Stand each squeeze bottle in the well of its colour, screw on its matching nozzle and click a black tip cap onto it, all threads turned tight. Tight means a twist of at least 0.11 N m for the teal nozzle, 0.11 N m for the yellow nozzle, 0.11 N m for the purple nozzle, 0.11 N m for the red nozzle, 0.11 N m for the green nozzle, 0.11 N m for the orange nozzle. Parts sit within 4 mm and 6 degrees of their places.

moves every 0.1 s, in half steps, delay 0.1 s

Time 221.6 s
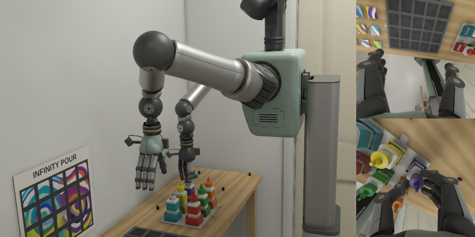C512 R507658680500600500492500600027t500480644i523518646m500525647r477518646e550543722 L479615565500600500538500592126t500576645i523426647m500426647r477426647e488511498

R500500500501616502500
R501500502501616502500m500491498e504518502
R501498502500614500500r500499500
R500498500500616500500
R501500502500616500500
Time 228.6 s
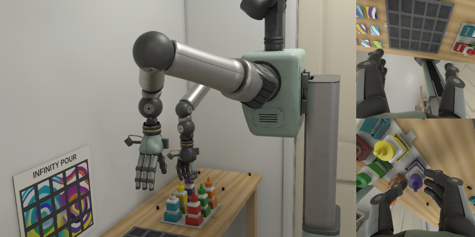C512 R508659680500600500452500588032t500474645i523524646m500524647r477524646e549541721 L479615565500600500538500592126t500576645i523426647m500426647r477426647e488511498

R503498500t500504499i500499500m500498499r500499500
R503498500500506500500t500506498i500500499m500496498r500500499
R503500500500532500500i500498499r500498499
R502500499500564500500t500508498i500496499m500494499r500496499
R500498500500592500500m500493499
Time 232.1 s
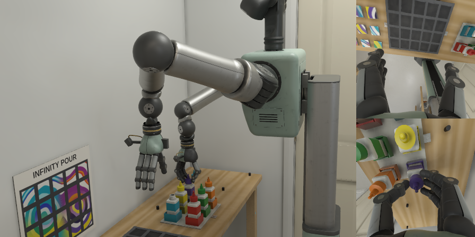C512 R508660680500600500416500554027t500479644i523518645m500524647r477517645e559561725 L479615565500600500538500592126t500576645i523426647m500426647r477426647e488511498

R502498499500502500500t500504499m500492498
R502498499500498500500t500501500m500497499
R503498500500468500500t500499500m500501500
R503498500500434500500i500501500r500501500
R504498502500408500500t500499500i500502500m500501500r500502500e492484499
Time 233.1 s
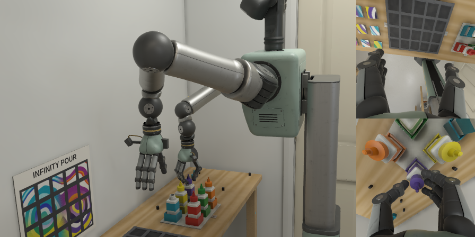C512 R508660681500600500417500445036t500474644i523522646m500528647r477522646e557556725 L479614565500600500538500592126t500576645i523426647m500426647r477426647e488511498

R500498500498386501500e490480498
R500498500498388501500i500502501
R500498500500386500500
R500498503501386502500i500501500e482478492
R500498500498388501500
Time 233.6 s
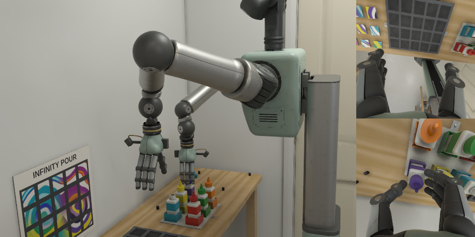C512 R508660681500600500508500400039t500471644i523527647m500528647r477527646e554550724 L479615565500600500538500592126t500576645i523426647m500426647r477426647e488511498

R502498499498388501500
R502498499500386500500
R502498499500388500500e478474487
R499498498498388501500
R500498497498388501500
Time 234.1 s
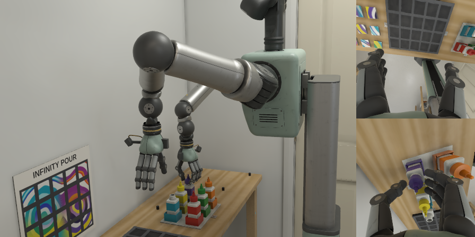C512 R507660681500600500591500458039t500471644i523527646m500528647r477527646e550544722 L479615565500600500538500592126t500576645i523426647m500426647r477426647e488512498

R503500497500388500500e495500497 Le497500503
R503498497501386502500
R504500499498388501500e500506500 Le497500503
R502498499498388501500
R506500500500408500500
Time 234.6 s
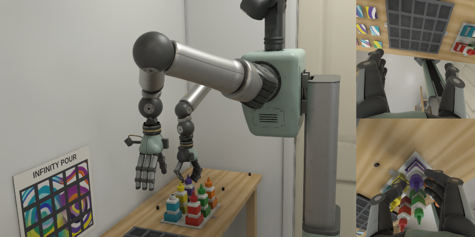C512 R507660680500600500581500558039t500471644i523527646m500528647r477527646e549543722 L479615565500600500538500592126t500576645i523426647m500426647r477426647e488512498

R503498497500426500500e500504500
R503498497500458500500 Le498500504
Re505512503
hold
hold
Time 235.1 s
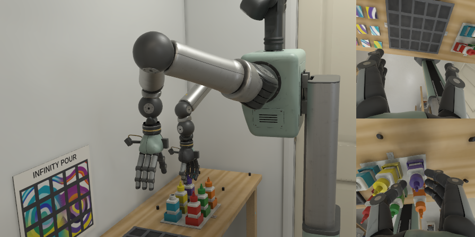C512 R508660680500600500548500588039t500471644i523527646m500528647r477527646e550545722 L479614565500600500538500592126t500576645i523426647m500426647r477426647e488511498

R501500502t500501500i500499500m500498500r500499500
R501500502t500504500i500495500m500495500r500495500
Rt500508500i500492500m500492500r500492500
R502500499t500511500i500489500m500489500r500489500
Rt500503500i500499500m500499500r500500501
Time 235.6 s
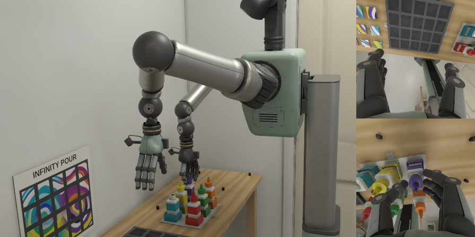C512 R508660680500600500548499588028t500476645i523521647m500523647r477520646e550545722 L479615565500600500538500592126t500576645i523426647m500426647r477426647e488511498

R502498499498504501500t500504498i500499499m500497498r500499499
R502500499500530500500t500509496i500498498m500493497r500498498
R501500502500560500500t500513495i500495498m500490497r500494498
R500498503500586500500
R500498503500602500500t500512496i500495499m500487497r500495499
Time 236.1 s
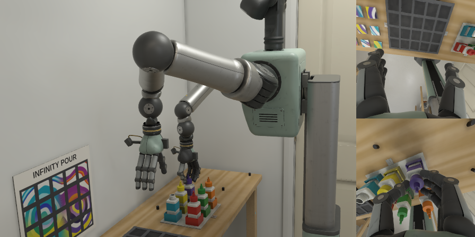C512 R507660680500600500579500561027t500480643i523516645m500524647r477516645e552548723 L479615565500600500538500592126t500576645i523426647m500426647r477426647e488511498

R501498502500606500500m500486496e504514502
R503500503500610500500m500484496
R501498502502612499500i500498500r500498500
R503498503502608499500t500511497
R503500503500608500500
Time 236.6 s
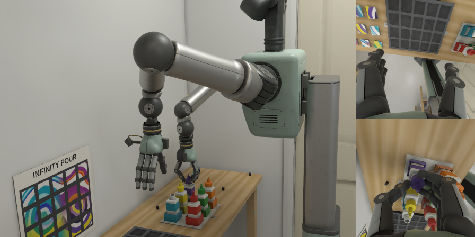C512 R507660681500600500597500475026t500481643i523513644m500525647r477512644e554551724 L479614565500600500538500592126t500576645i523426647m500426647r477426647e488512498

R504500502500608500500
R504500502500608500500t500511496i500498500m500482495r500499500e510516502
R505500503502608499500
R506500500502610499500
R506500500502610499500
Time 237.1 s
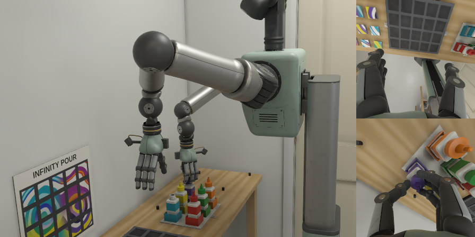C512 R508660682500600500520500402026t500481644i523511644m500525647r477511644e558558725 L479615565500600500538500592126t500576645i523426647m500426647r477426647e488511498

R506498500500610500500e506512500
R506498500501606502500
R504498499501590502500
R504500499500574500500
R504500499499556498500e497502497
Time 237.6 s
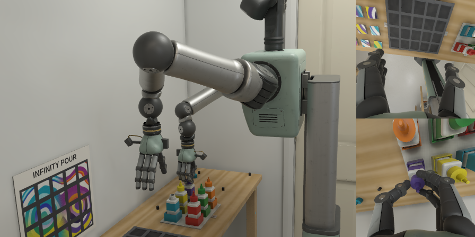C512 R508660681499600500436499424026t500481644i523510644m500525647r477511644e560562726 L479615565500600500538500592126t500576645i523426647m500426647r477426647e488511498

R503500500502546499500e490488498
R503498500502544499500
R504498499500544500500t500512496i500499499m500480494r500499499
R504500499500542500500
R504498499500540500500e497504497
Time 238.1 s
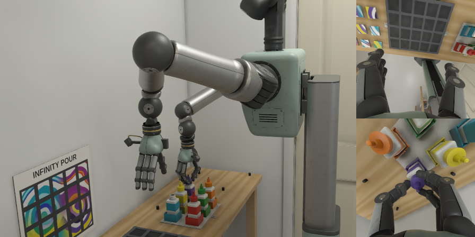C512 R509661681500600500410500456026t500482644i523509643m500525647r477510644e560561726 L479615565500600500538500592126t500576645i523426647m500426647r477426647e488511498

R502498499500532500500
R502498499500522500500
R502498499500500500500
R503498500500492500500i500501501m500479494
hold
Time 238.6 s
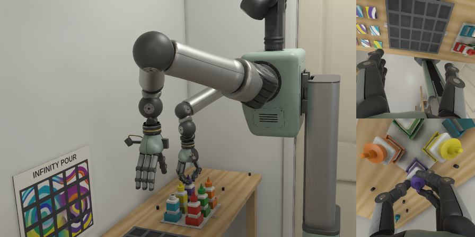C512 R509660681500600500406500467026t500482644i523509643m500525647r477510643e560562725 L479615565500600500538500592126t500576645i523426647m500426647r477426647e488511498

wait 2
R502500499500502500500t500510497m500483495
R500500500500504500500t500505499m500491498
R500498500500502500500t500500499m500500501
R500498500500498500500t500499500i500501500m500501500r500501500
R499500498i500502500
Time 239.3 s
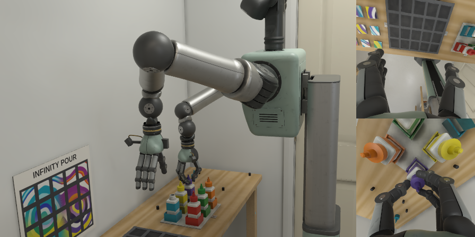C512 R509660681500600500405500468027t500481644i523510644m500526648r477510643e560562725 L479614565500600500538500592126t500576645i523426647m500426647r477426647e488511498

Rt500499500m500501499r500502500
Rt500498499i500504500m500502499r500503500
R502498499t500494500i500509501m500505499r500508501
R502494499t500489500i500516502m500507499r500514502
R502490499t500487500i500518502m500508499r500518502
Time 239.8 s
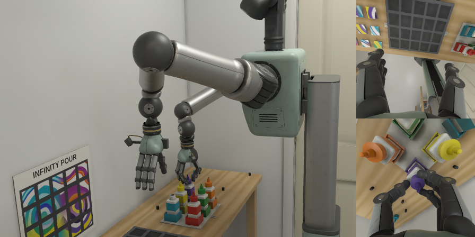C512 R508661681500600500406500467033t500478644i523513644m500529647r477513644e559562725 L479615565500600500538500592126t500576645i523426647m500426647r477426647e488511498

R501472502t500487501i500517502m500509500r500518502e495476504
R503454503t500488501i500515501m500510500r500516502e492456507
R504450510m500506500r500511501e498448510
R505456524e509452513
R506472550t500497500m500499500e523466517
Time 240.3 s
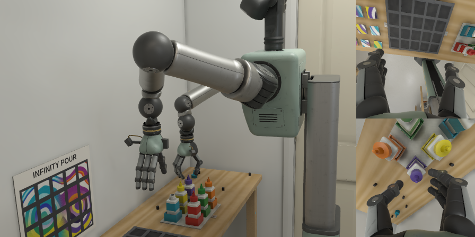C512 R508651683500600500406500467062t500461645i523537647m500541647r477537647e560551728 L479614565500600500538500592126t500576645i523426647m500426647r477426647e488511498

R510488576500502500500m500498500e542478524
R514504599i500501500
R515514612m500498500
R515522614500502500500
R513526613
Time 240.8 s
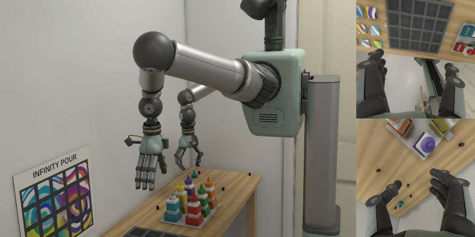C512 R511651707500600500405500468062t500460645i523539646m500540647r477539647e573549734 L479614565500600500538500592126t500576645i523426647m500426647r477426647e488511498

R515530612501502502500
R515534612501502502500
R515538612500504500500
R512538609
R515542609501502502500
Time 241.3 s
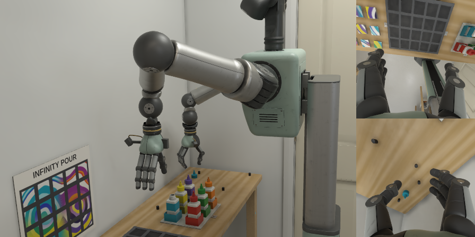C512 R514660737500600499404500471062t500460645i523539646m500539647r477539647e578552735 L479614565500600500538500592126t500576645i523426647m500426647r477426647e488511498

R514542604
R513542595503502500500
R509538580
R507530560
R504520539
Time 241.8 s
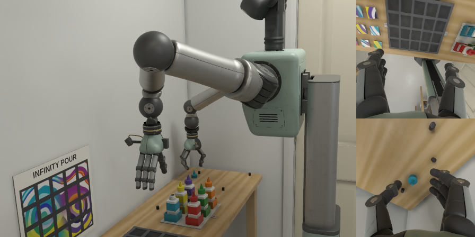C512 R517672763500600499404500472062t500460645i523539646m500539647r477539647e570560731 L479614565500600500538500592126t500576645i523426647m500426647r477426647e488511498

R504510517
hold
R502496499
R502496499
hold
